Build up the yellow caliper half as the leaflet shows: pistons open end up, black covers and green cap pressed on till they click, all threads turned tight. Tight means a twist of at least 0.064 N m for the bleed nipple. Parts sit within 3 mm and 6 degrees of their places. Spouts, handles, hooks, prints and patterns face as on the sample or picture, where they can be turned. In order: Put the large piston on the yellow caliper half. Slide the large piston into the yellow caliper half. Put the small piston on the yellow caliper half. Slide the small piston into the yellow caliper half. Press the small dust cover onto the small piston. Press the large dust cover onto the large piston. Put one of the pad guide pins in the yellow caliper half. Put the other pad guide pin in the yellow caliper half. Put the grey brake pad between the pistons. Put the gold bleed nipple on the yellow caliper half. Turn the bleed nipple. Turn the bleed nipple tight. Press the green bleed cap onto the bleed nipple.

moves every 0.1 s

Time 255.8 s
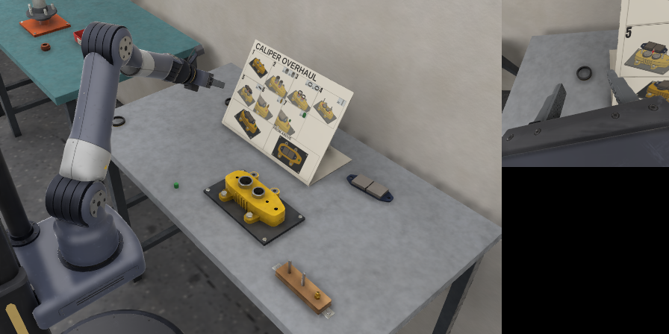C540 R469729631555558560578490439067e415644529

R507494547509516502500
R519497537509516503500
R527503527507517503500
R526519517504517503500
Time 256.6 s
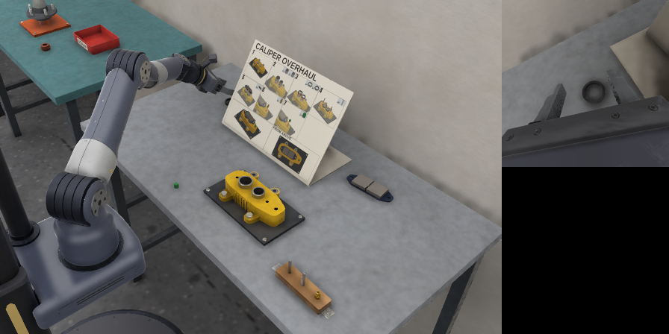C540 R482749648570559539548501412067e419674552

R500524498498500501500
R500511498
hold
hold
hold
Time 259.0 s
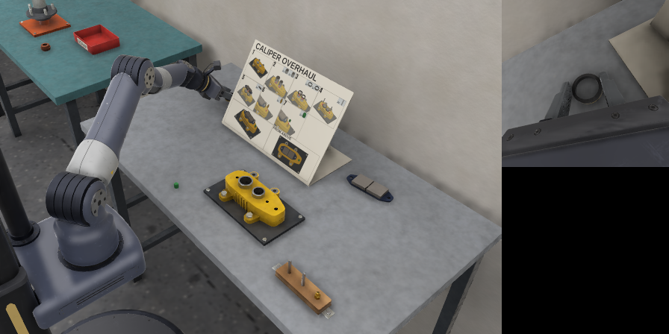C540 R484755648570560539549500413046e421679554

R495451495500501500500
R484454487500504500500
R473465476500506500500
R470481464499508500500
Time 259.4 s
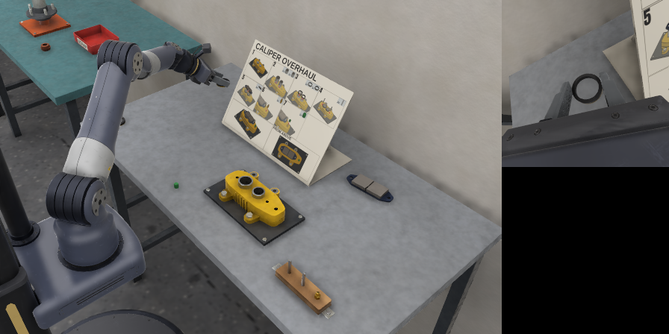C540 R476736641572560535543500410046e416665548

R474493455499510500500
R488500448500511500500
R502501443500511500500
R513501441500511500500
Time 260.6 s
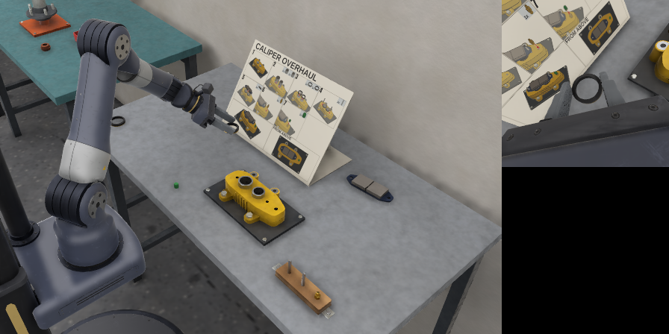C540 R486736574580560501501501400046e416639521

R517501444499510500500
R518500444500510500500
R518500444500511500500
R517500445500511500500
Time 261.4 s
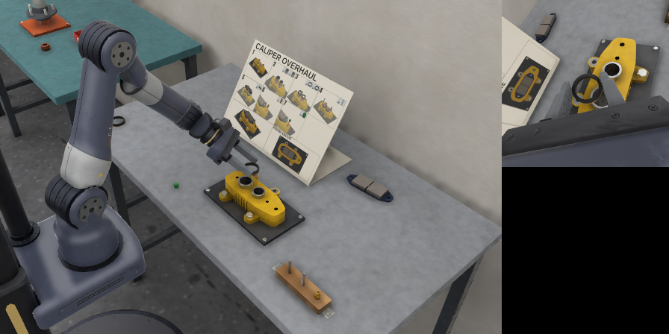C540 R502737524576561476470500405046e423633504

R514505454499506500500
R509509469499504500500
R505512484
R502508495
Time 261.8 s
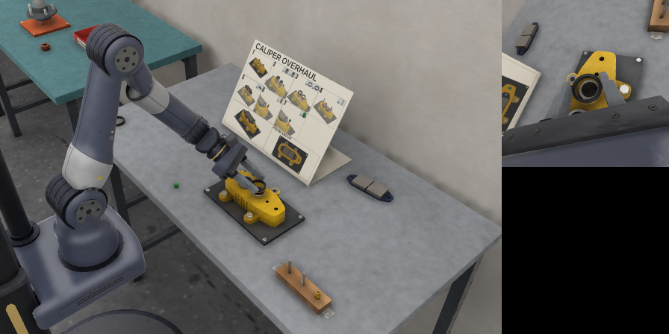C540 R505741513575560472465500406046e427633501

hold
hold
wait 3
R499500500
hold
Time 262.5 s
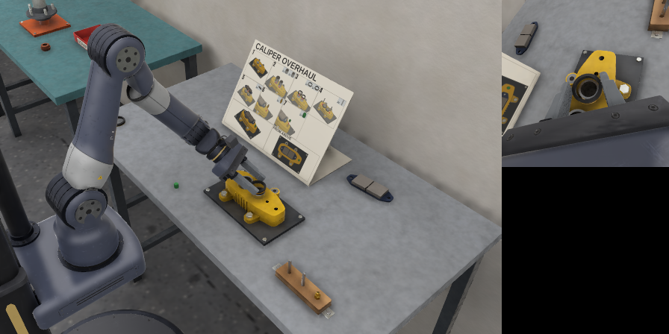C540 R505741513575560472466500406046e428634501

hold
R500500500
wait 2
R501501499
R502503498
R502504498
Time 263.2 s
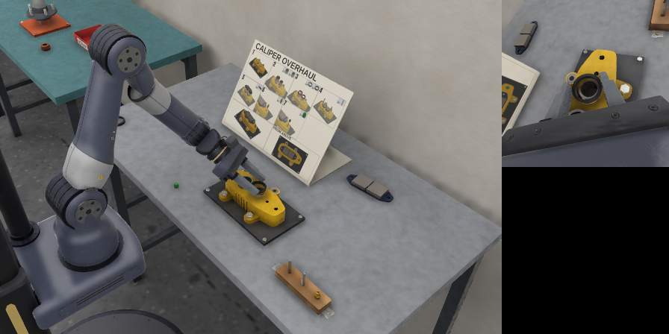C540 R505742513575560472466499406046e428634502

R501504499
R500505499
R500505499
R499505499
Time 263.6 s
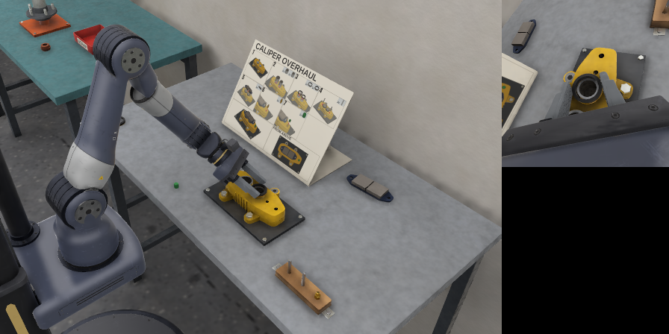C540 R506744513575560472466500406046e430635503

R499505499
R500505500
R500505500
R500505499
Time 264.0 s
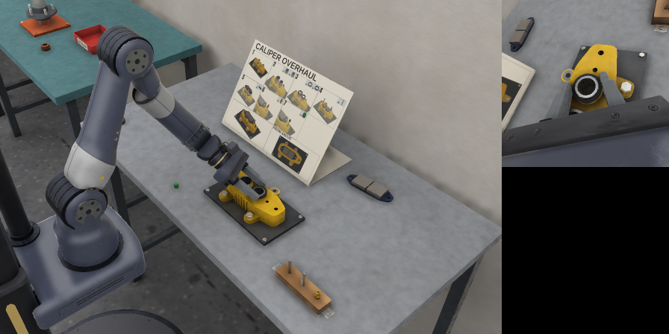C540 R506747513575560472465500406046e432637504

R499505499
R499506499
R499509499
R499511499
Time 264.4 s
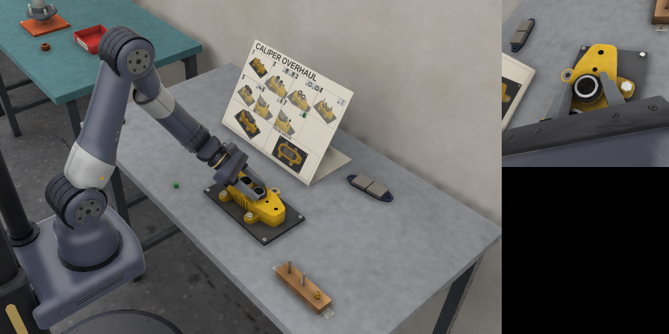C540 R506747513576559472466500406046e432637505

R500512499
R501500500500500501500
R500500499
hold
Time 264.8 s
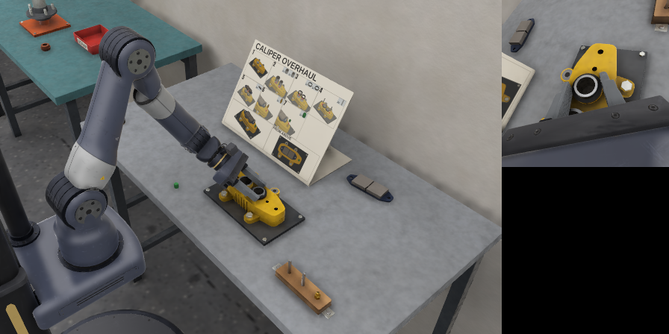C540 R506747513576559472465500406046e432637505

hold
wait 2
R500500499501500501510
R500500499501500501507
hold
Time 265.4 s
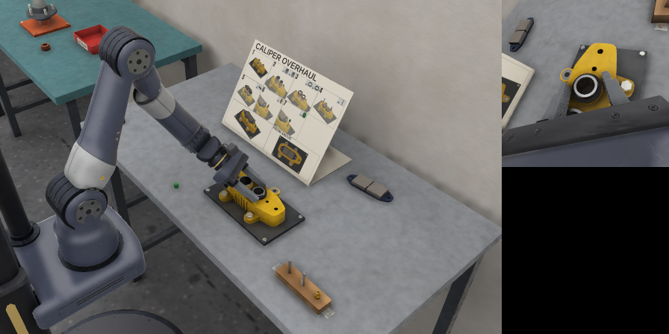C540 R506747513575560472465500406053e432637505

hold
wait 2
R499488500
R497478502500499501500
R484476513500497501500
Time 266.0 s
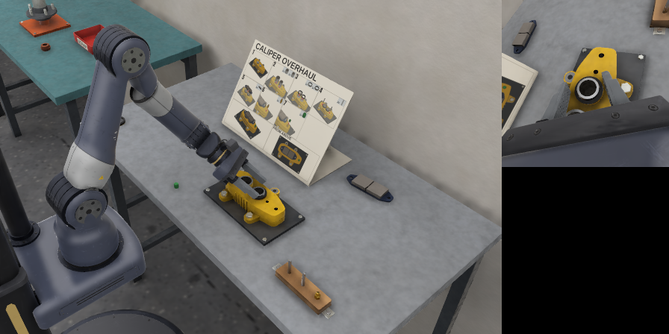C540 R505743513575560473466500406053e429634502

R470481525500494500521
R462491533500489500500
R460500536500485501500
R459505537500484501500
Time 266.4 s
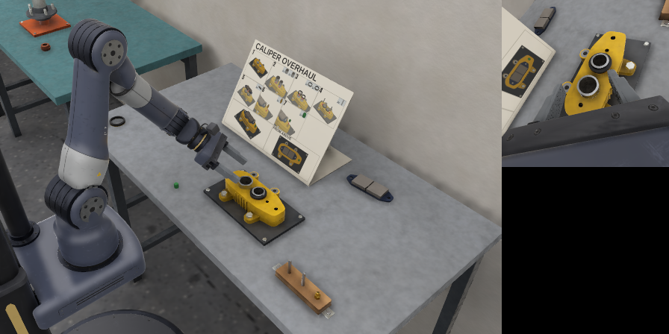C540 R491738526578561484480500402074e417631501

R458506537500483500500
R459507536500484501500
R458507537500483501500
R459507537500483501500
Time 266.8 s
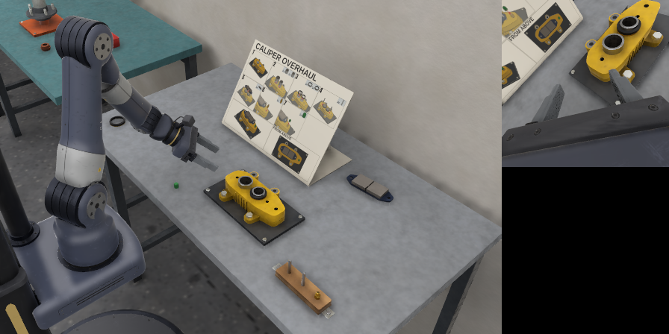C540 R475740540579561500501499400074e410630505

R458507537500484501500
R457507537500483501500
R458507537500483501500
R457507537500483501500
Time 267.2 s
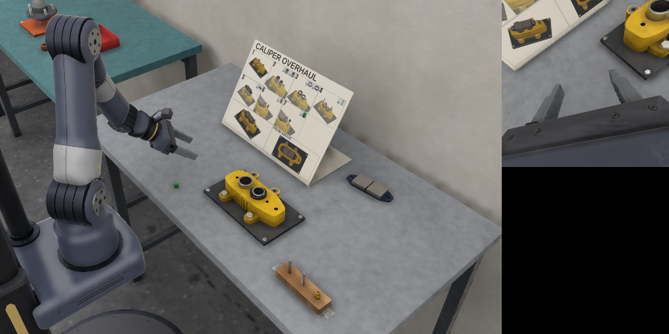C540 R454744559576562522529499404074e403631510

R458507537500484501500
R457506537500483501500
R456506537500483501500
R457506536500483501500
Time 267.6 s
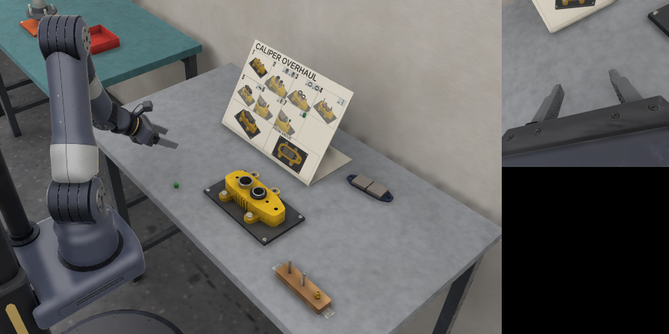C540 R436746575568562539551499414074e396634515

R457507536500483501500
R457506536500484501500
R457506536500483501500
R456506536500483501500
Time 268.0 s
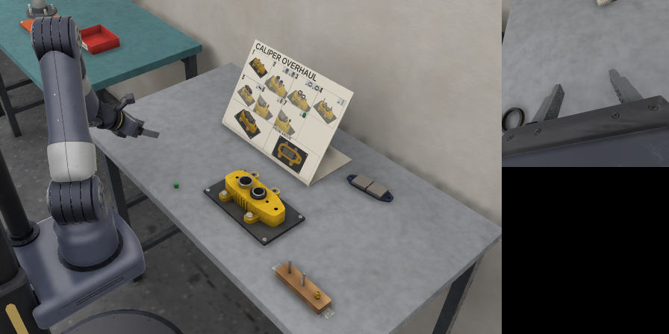C540 R417749591555563554571499429074e390637521

R457506535500483501500
R456505535500483501500
R456505535500484502500
R459505532500486501500
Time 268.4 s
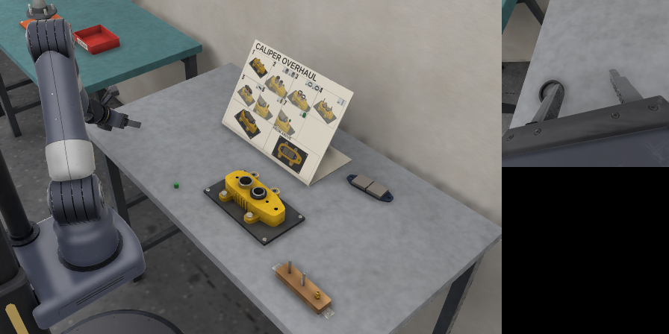C540 R398752607540564565586499448074e384642527

R464505528500489501500
R473503521501494501500
R483502514
R492501506500499500500
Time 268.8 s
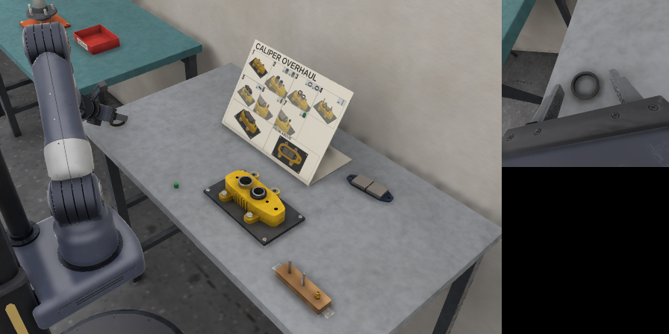C540 R386754617533564569590500457074e379646531

R498499502
hold
hold
hold
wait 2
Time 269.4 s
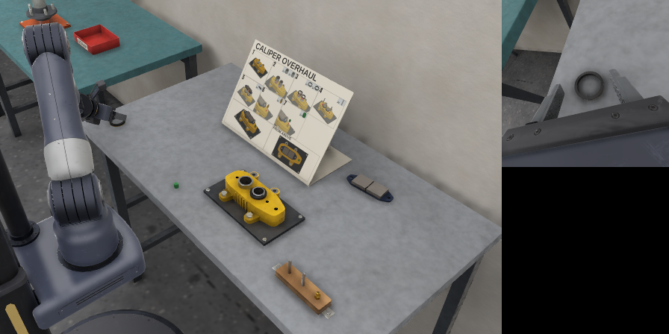C540 R385754618532564569591500458074e379646531

R502499498
hold
hold
hold
R503506504
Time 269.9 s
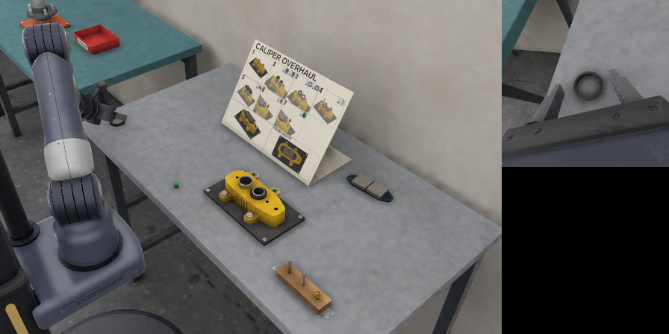C540 R386754617532564569591500458074e379646531

R505513508
R504515507
R502512503
R501507500
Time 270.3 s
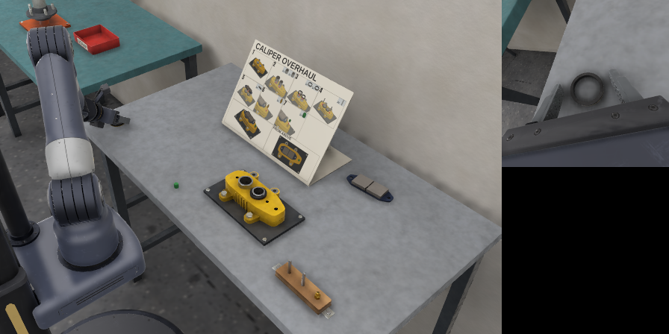C540 R387760620532564569591500458074e379650536

hold
hold
R500499499500500500465
hold
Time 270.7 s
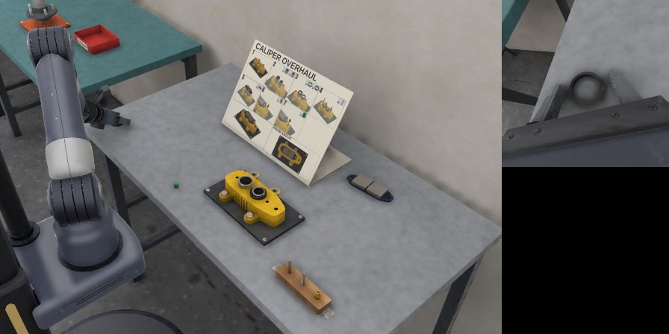C540 R387760620532564569591500458068e379651536

hold
hold
hold
hold
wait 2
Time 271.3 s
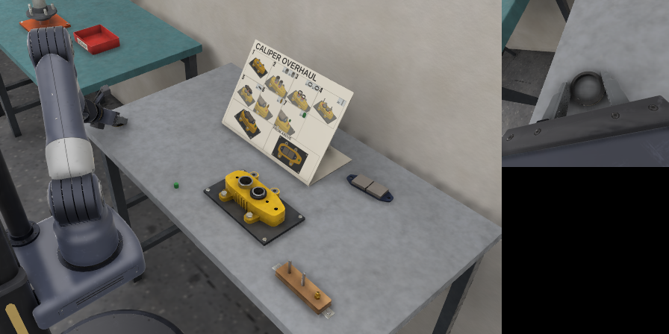C540 R387760620532564569591500458051e379651536

R502489498
R505479495
R519476484500504500500
R533479473500508500500
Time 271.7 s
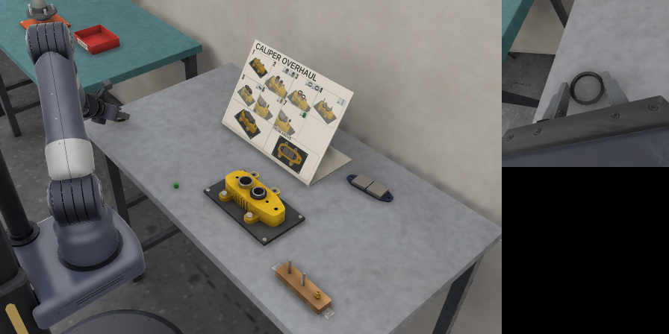C540 R392752616535564568589500454051e382645531

R542485466500512500500
R543491464500514500500
R544493463500515500500
R545493463500516500500
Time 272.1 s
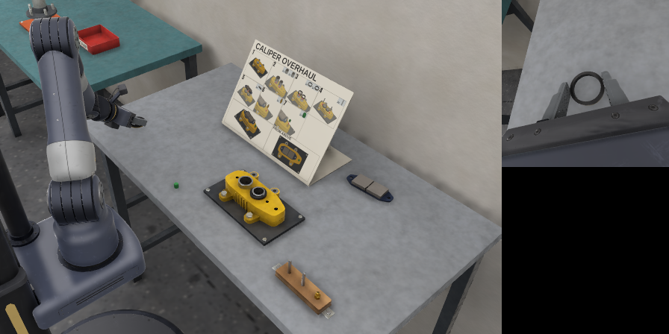C540 R411748600548564560578500437051e388639523

R544494463500516500500
R544495463500516500500
R544494462500516499500
R543494463500515499500
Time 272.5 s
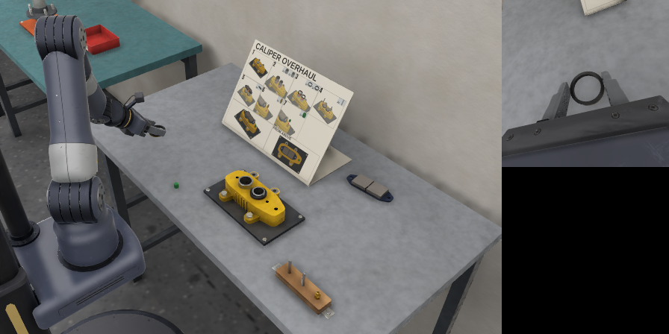C540 R429746584560564547561500421051e394634517

R544494462500515500500
R544494462500515500500
R544493462500516500500
R543494462499516500500
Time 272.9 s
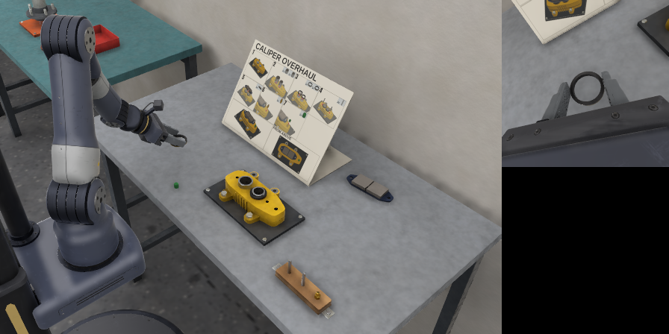C540 R448743568569565532542501409051e401631510

R543494462499516500500
R542494462500515499500
R542494462500515499500
R542494463500515500500
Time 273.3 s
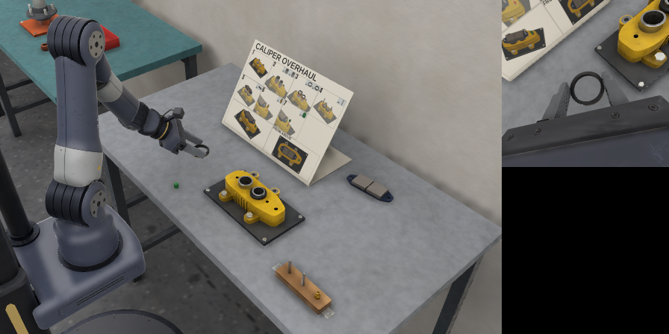C540 R464741554574564518523500403051e407630505

R543493462500516500500
R542493462500516499500
R542494461500516499500
R541495462500514500500
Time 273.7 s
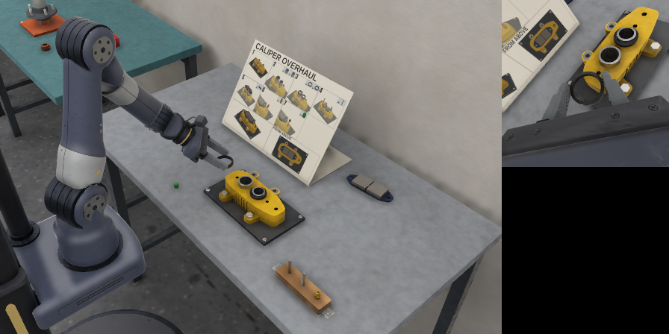C540 R484739535576564498497500400051e413629500

R539497465500512500500
R535499470500509500500
R523505480499505499500
R511510490
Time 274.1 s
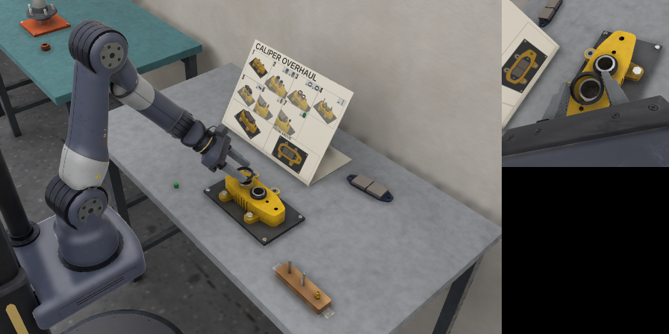C540 R496740524576564489486500401051e419630498

R503508497500500500500
R501503499
hold
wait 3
R499500500
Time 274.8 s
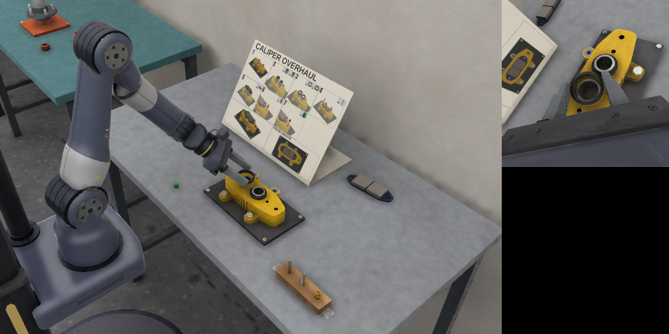C540 R497741524576565490486500401051e421631499

hold
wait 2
R500500500
R500502500
R500505500
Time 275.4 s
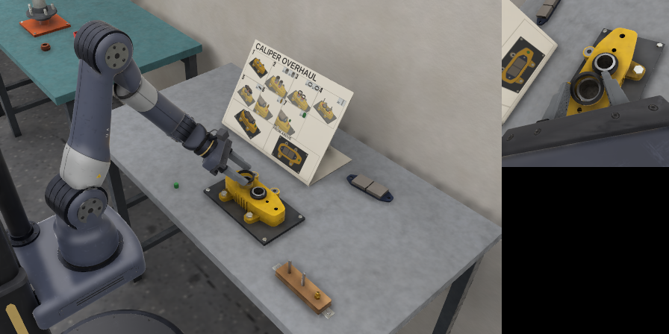C540 R497742524576565490486500401051e422631500

R500506499
R500505499
R500504499
R500504499
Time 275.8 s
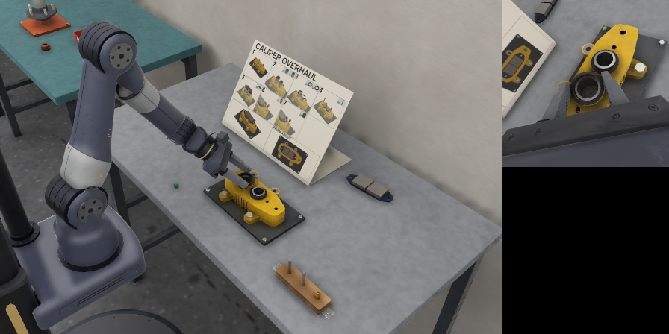C540 R497744524576564490486500401051e423632502

R499505499
R499506500
R499506500
R499505499
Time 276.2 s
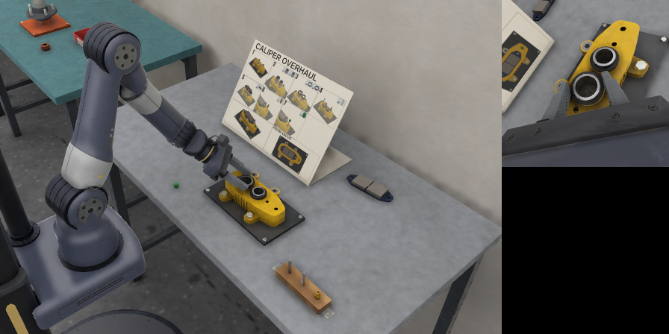C540 R497747524576564490486500401051e425634503

R499505499
R499506499
R499508499
R499510499
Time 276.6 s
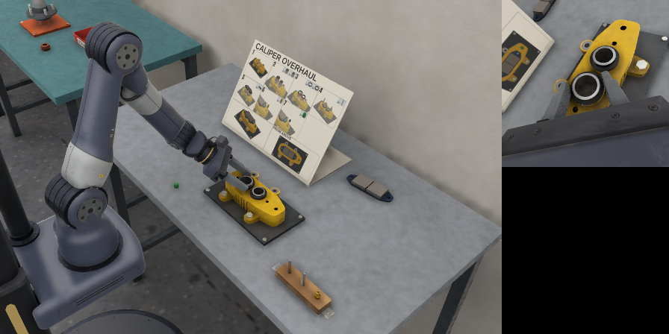C540 R497747524577563489486500401051e426634504

R499512499
R499513499
R500500500500500502500
hold
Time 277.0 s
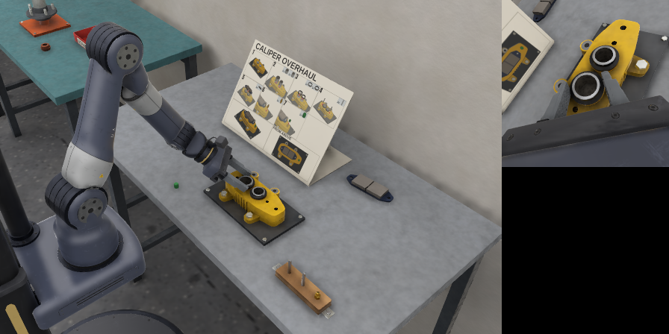C540 R497747524577563489486500401051e426634505

hold
hold
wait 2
R499499500500500501510
R499499500500500501507
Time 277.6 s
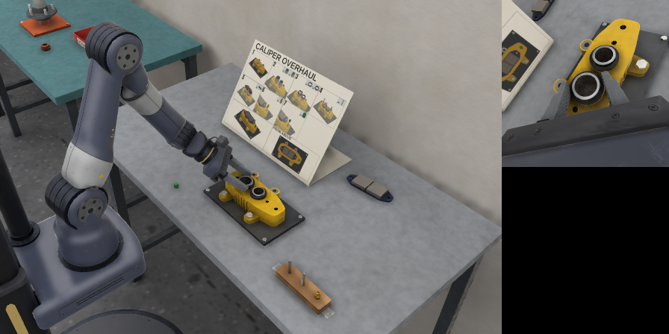C540 R497747524576564489486500401052e426634504

hold
R500500499
hold
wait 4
R500500498
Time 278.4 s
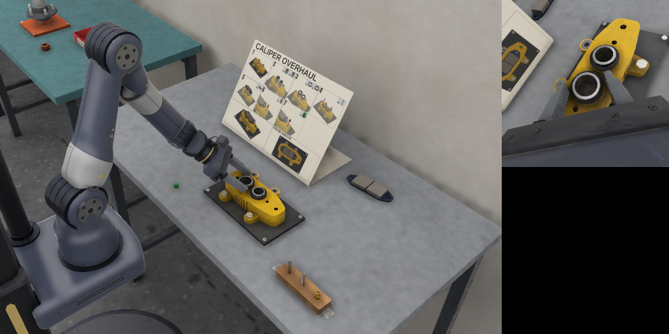C540 R497747524576564489486500401058e426634504

hold
hold
hold
R499488499
R501477496
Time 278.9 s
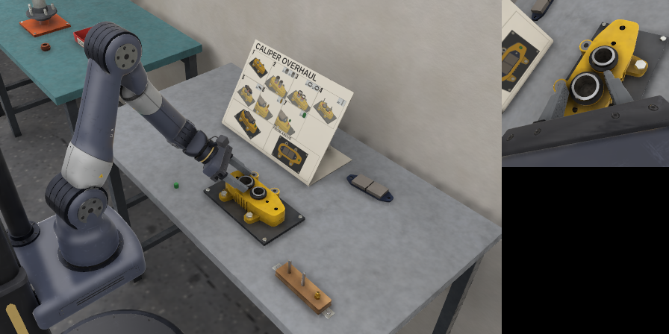C540 R497746524576564489486500401058e424633503

R507475479500503500500
R514479461500506500468
R518488449500508500500
R519497445500509500500
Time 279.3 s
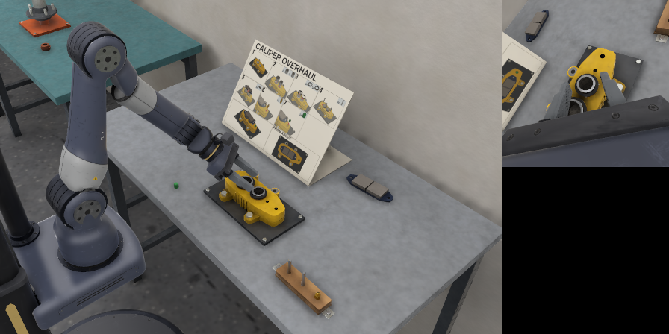C540 R501737512575564485480500402048e420629492

R519502445500509500500
R518502446500510500500
R518502445500510500500
R519502445500510499500
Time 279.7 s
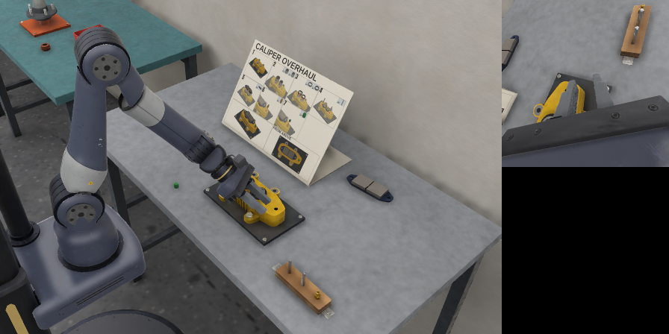C540 R509738486571565474465500406026e425629485

R519503445500510499500
R518503446500510500500
R517502449499509500500
R515502454499507500500
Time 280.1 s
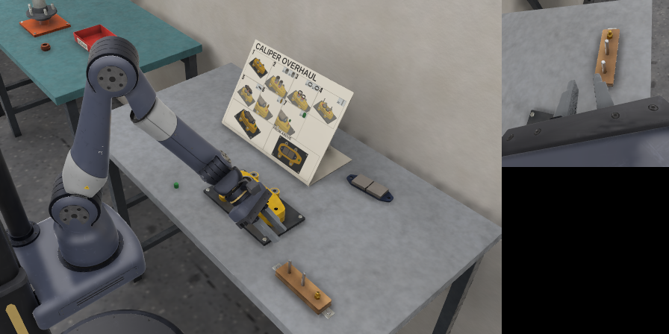C540 R516739465568565465454500411026e432631479

R512501465500505500500
R508500477
R504500489
R501500497
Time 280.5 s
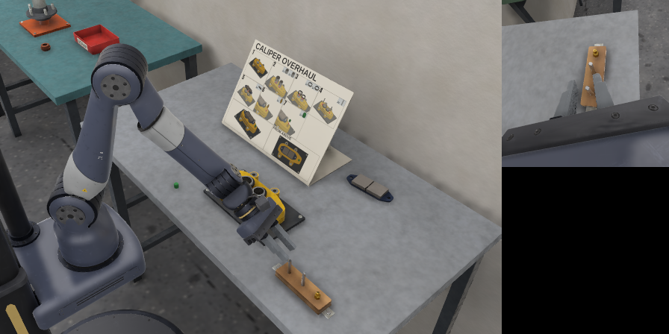C540 R521740452565565461449500414026e435632475

hold
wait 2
R499500501
R499500502
hold
